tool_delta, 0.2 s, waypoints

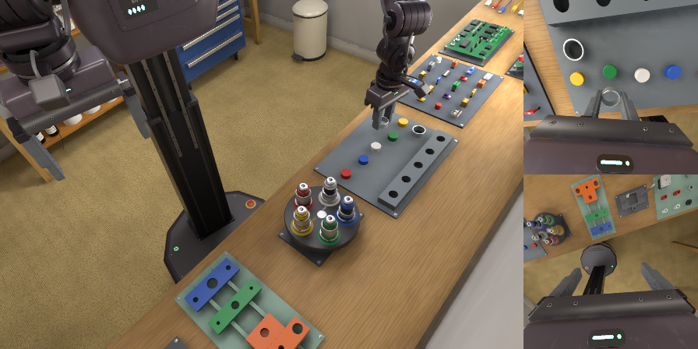R -248 323 337, 0 100 0, -83 0 -55, 110. L 257 686 741, 0 100 0, -82 0 -58, 33. Base. Camera 1581, -8 76 64, 99 10 0

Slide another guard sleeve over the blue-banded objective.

R500500500500500500500 L512521457500500500468 B500500500
